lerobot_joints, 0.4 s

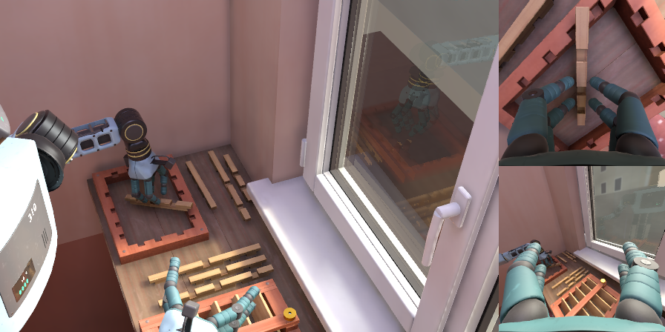R joints 28 27 -7 120 -80 69 -116, 447 -50 1220, 17 98 -7, 98 -17 -13, 112, tips 19 -66 131, 19 66 131, -19 66 131, -19 -66 131. L joints -49 17 54 120 54 -86 47, 180 508 833, 19 -4 -98, -19 -98 0, 21, tips 19 18 131, 19 -19 131, -19 -18 131, -19 18 131. Torso joints 738. Base. Camera 590 -692 2076, -10 73 -67, 99 15 1
{"right_j1.pos": 28.0, "right_j2.pos": 26.7, "right_j3.pos": -7.4, "right_j4.pos": 119.5, "right_j5.pos": -80.1, "right_j6.pos": 68.9, "right_j7.pos": -116.0, "right_grip.pos": 100, "right_thumb_x.pos": 18.6, "right_thumb_y.pos": -65.8, "right_thumb_z.pos": 131.2, "right_index_x.pos": 18.6, "right_index_y.pos": 65.7, "right_index_z.pos": 131.2, "right_middle_x.pos": -18.6, "right_middle_y.pos": 65.7, "right_middle_z.pos": 131.2, "right_ring_x.pos": -18.6, "right_ring_y.pos": -65.7, "right_ring_z.pos": 131.2, "left_j1.pos": -48.9, "left_j2.pos": 17.2, "left_j3.pos": 54.4, "left_j4.pos": 120.4, "left_j5.pos": 54.2, "left_j6.pos": -86.3, "left_j7.pos": 47.5, "left_grip.pos": 19, "left_thumb_x.pos": 18.6, "left_thumb_y.pos": 18.5, "left_thumb_z.pos": 131.1, "left_index_x.pos": 18.6, "left_index_y.pos": -18.7, "left_index_z.pos": 131.2, "left_middle_x.pos": -18.6, "left_middle_y.pos": -18.1, "left_middle_z.pos": 131.1, "left_ring_x.pos": -18.6, "left_ring_y.pos": 18.3, "left_ring_z.pos": 131.1, "t1.pos": 737.8, "forward.pos": 0.0, "left.pos": 0.0, "turn_left.pos": 0.0}

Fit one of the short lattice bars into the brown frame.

{"right_j1.pos": 28.0, "right_j2.pos": 26.7, "right_j3.pos": -7.4, "right_j4.pos": 119.5, "right_j5.pos": -80.1, "right_j6.pos": 68.9, "right_j7.pos": -116.0, "right_grip.pos": 100, "right_thumb_x.pos": 18.6, "right_thumb_y.pos": -65.8, "right_thumb_z.pos": 131.2, "right_index_x.pos": 18.6, "right_index_y.pos": 65.7, "right_index_z.pos": 131.2, "right_middle_x.pos": -18.6, "right_middle_y.pos": 65.7, "right_middle_z.pos": 131.2, "right_ring_x.pos": -18.6, "right_ring_y.pos": -65.7, "right_ring_z.pos": 131.2, "left_j1.pos": -48.0, "left_j2.pos": 16.8, "left_j3.pos": 52.0, "left_j4.pos": 117.6, "left_j5.pos": 52.5, "left_j6.pos": -83.6, "left_j7.pos": 46.1, "left_grip.pos": 19, "left_thumb_x.pos": 18.5, "left_thumb_y.pos": 18.9, "left_thumb_z.pos": 131.4, "left_index_x.pos": 18.6, "left_index_y.pos": -18.3, "left_index_z.pos": 131.6, "left_middle_x.pos": -18.6, "left_middle_y.pos": -18.1, "left_middle_z.pos": 131.1, "left_ring_x.pos": -18.6, "left_ring_y.pos": 18.7, "left_ring_z.pos": 131.2, "t1.pos": 737.8, "forward.pos": 0.2, "left.pos": 0.0, "turn_left.pos": 0.0}
